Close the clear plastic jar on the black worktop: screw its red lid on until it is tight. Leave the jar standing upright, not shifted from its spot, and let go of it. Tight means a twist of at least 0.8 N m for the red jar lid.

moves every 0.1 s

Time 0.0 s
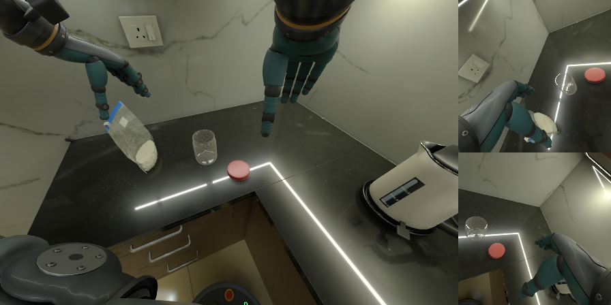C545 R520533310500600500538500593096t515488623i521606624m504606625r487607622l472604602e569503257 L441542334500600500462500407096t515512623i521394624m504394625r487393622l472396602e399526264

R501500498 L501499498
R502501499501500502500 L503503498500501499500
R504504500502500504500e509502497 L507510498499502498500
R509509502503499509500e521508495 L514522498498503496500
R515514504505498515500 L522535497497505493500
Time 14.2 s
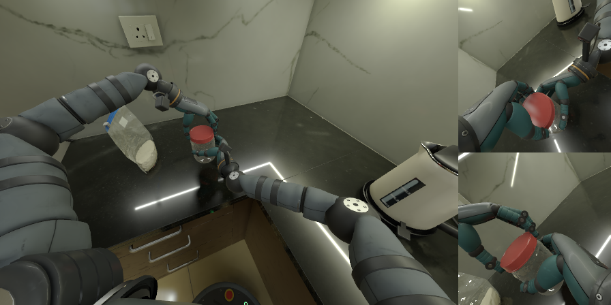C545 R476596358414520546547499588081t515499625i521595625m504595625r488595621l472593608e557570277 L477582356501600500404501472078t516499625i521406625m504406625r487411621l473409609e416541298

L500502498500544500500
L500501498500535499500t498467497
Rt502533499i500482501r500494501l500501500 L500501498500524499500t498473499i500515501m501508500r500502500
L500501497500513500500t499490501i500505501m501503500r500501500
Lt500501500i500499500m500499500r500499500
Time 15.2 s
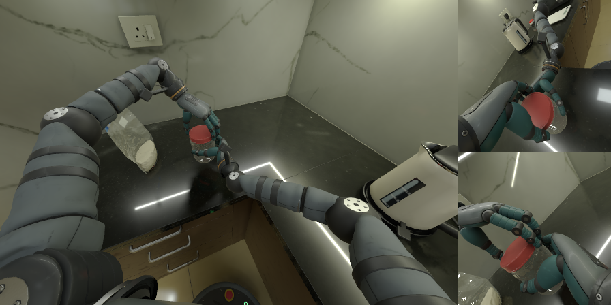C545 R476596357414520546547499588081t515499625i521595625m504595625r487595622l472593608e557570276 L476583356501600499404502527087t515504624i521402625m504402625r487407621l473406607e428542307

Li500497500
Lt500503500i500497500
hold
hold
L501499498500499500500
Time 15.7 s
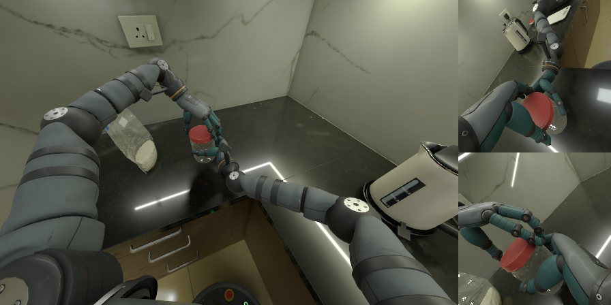C545 R476596357414520546547499588081t515499625i521595625m504595625r487595622l473593608e557570276 L476583356501600499404502527096t515509624i521397625m504397625r487397621l473398604e428542307

L501498498500493500500
L500497498500485500500
L500498498501473500500
L501499498501463501500
L501499498500458500500e474497479
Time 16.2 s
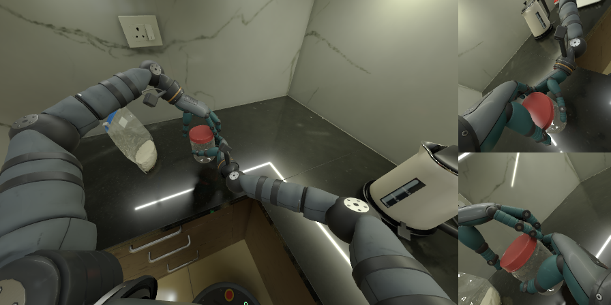C545 R476596357414520546547499588081t515499625i521595625m504595625r487595622l473593608e558570276 L476582356500600500401500489096t515509624i521397625m504397625r487397621l473398604e418543301

L502499498500458499500
L502499498500458499500
Rr501495501l499500500 L502499499500459500500
L502499499500459500500
L502499499500458500500
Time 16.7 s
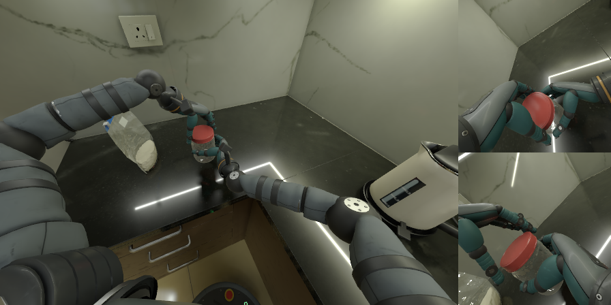C545 R476596357414520546547499588081t515499625i521595625m504595625r488595622l472593608e558570277 L477582356500600501438501422096t515509624i521397625m504397625r487397621l473398604e411541294

L502499499501457500500e510490508
L502499500500456500500
L502498500500453499500
L501499500500451499500e532485521
L501500500501451500500
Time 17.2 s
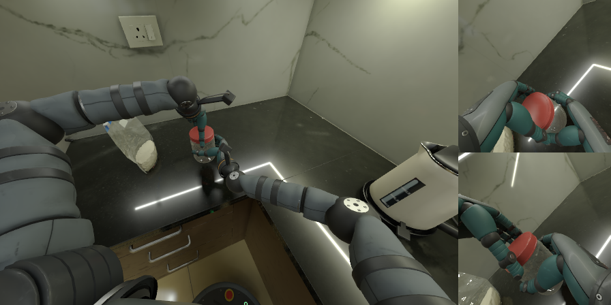C545 R476596357414520546547499588081t515499625i521595625m504595625r488595622l472593608e557570277 L478582357500600501519501402096t515509624i521397625m504397625r487397621l473398604e421534301

L500499500500451501500
L500500500500451500500
L501500499500453500500e545490515
L501501498499457500500e544484509
L500498499500466500500
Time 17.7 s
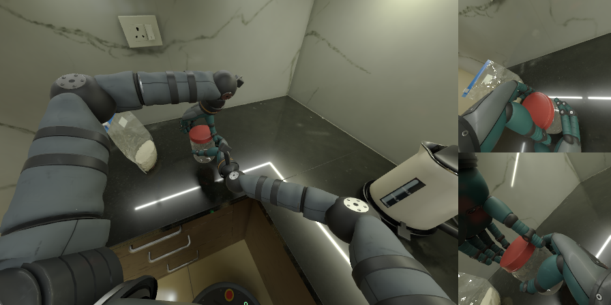C545 R476596357414520546547499588081t515499625i521595625m504595625r488595622l472593608e557570276 L477582357498600500588502453096t515509624i521397625m504397625r487397621l473398604e443528310

L500498499500477500500t500497500i500501500m500502500r500503500l500502501e523495503
L500500498500489500500t500491500i500506500m500508500r500508500l500506503
Lt500487500i500512500m500512500r500513500l500509504
Lt500488500i500511500m500512500r500512500
L500500499500500500500t499499500i500503500m500501500r500504500
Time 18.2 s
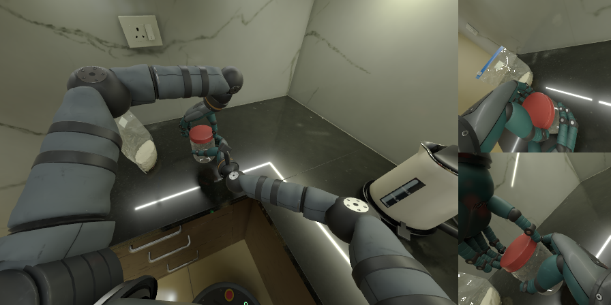C545 R476596357414520546547499588081t516499625i521595625m504595625r488595622l472593608e557570276 L477582357498600501596502473080t516501624i521406625m504405625r487409621l473407608e448526310

Lt500488501i500503501m500502500
L501499498t501474500i499509502m501505500
Lt502464498i499516502m501509500
L500499498500501500500t502467498i499517501m501511500
L500500499500507500500t502467497i499519500m500512499r501506500l500501501
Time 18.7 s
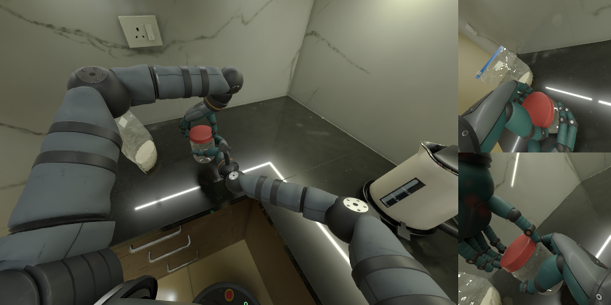C545 R476596357414520546547499588081t516499625i521595625m504595625r488595622l472593608e557570276 L477582357499600500596501472078t515497625i521405626m504404625r487408621l473407608e448526310

L500500499500516500500
Rt500533499r500496500l501500500 L500500498500529500500t501467497r500504500
L501499498501541500500t500466497m501511500r500501500e468498490
L501499498501548500500
L501500497500551500500
